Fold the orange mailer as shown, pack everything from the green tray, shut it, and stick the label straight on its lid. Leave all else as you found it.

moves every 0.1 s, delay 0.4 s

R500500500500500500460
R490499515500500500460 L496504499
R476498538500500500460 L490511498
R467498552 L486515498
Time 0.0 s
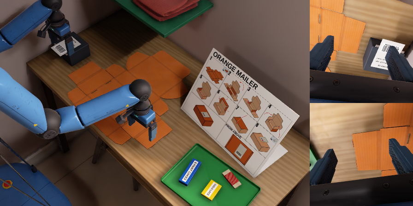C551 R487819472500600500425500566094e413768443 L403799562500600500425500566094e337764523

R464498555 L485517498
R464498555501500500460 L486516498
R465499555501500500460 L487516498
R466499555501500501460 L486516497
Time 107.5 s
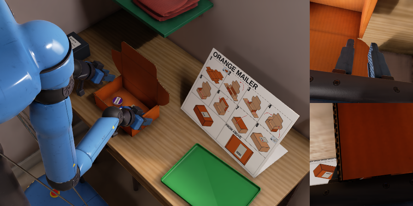C551 R491837499550571549430500572028e432773400 L452816539551570550430500571028e346772487

L495487540503510496500
R502505499501500498497 L509488538505512494497
R502505498501500498497 L517490533505514494497
R501505499501501498497 L520494524503517496497
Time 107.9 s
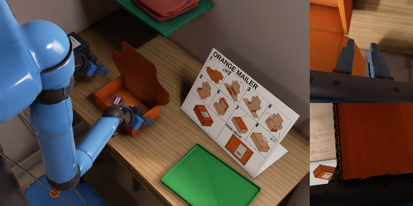C551 R491837499550572549430500571028e432773400 L444814548552573545434500575028e345771482

R501505499501501499497 L519497514502518499497
L516499501501518500497
R502505499501500498497 L512500490500517500497
L503500484500511500497
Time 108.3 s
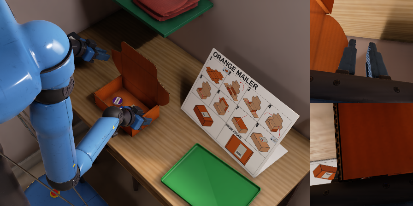C551 R491837499550572549430500571022e432773400 L448809563566565537450501587021e354773482

R501505500502500498497 L495501480500504500497
L491502476500501500497
R500505500501499498497 L491502473499500500497
R500505500501499498497 L494502471
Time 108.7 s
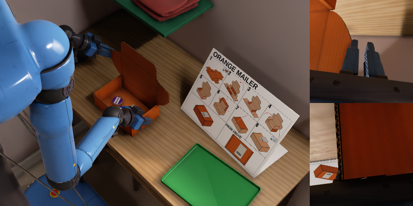C551 R491837499550572548430500572019e432773400 L454808564574564522472500596015e361774489

R500505500502499498497 L497501471500499501497
L499501471500497501500
R500505500501500498497 L501501472500494500500
R501505499501500498497 L509500475500492500500
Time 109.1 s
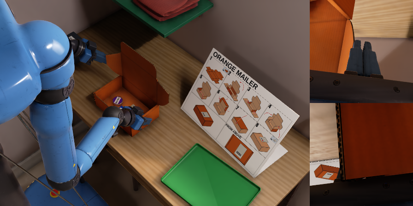C551 R491837499550572548431500572017e432773400 L450809552575564519475500597006e355773482

R501505499501501498497 L517500479499490500500
R501505499501501498497 L522500484499488500500
R501505499501501499497 L525500488500487500500
R501505499501501498497 L526500494500487499500
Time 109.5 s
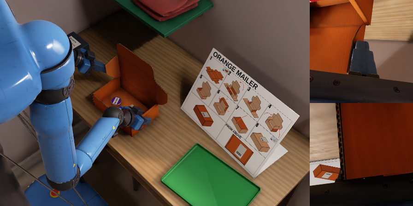C551 R491837499549572549430500571015e432773400 L450809540572565524469499595000e346771477

R501505499501501498497 L525500498500487499500
R501505499501501498497 L523499503500489500500
R501505499501501498497 L520500505499491500500
R501505499501501498497 L520500503499494500500
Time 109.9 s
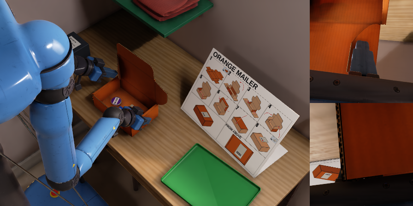C551 R491837499549572549429499571014e431773400 L459809534567564537452499587000e344771484

R501505499501501498497 L520500500500497500500
R501505499501501498497 L513500499
R501505499501501498497 L505501500
R501505500501501498497
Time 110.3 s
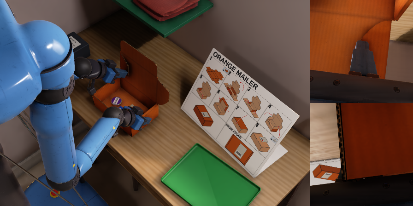C551 R491837499549572549429500571014e431773400 L469809535560564547438500579000e354773490

R501505500501501498497
R501505500501501498497
R501505499501501498497
R501505499501501498497 L501500500499499500528
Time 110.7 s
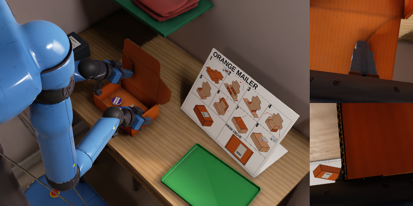C551 R491837499549572549430500571014e432773400 L473809535559564549437500577000e360774491

R501505499501501498497 L504500494499497501500
R501505500501501499497 L508501488499496501500
R501505500501501499497 L509501485499495502500
R501505500501501498500 L505502485498495502500
L491505484498497502500
R501505500501501498497 L474510485498499502500
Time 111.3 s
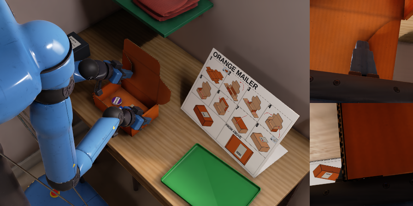C551 R491837499550572549430500571014e432773400 L474808534558565549435500576000e361774492

R501505500501501498497 L466512490498500502500
L465514495498500502500
L466516502498500502500
L466516510
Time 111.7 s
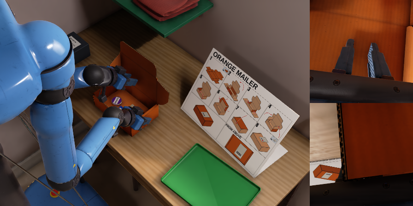C551 R491837499549572549430500571014e432773400 L475810526553567552430500572028e364774492

R501505500501501498497 L466513523
R501505500501501498497 L470512533
L492516533
L514524527
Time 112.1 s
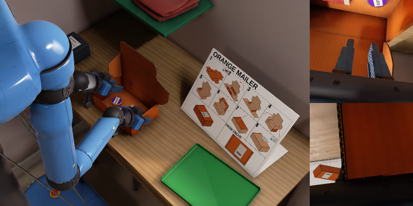C551 R491837499549572549430500571014e432773400 L459815523551570550430500572028e350773491

L516533516
R501505499501501498497 L507538505
R501505499501501498497 L501531500
R501505499501501498497 L499520499
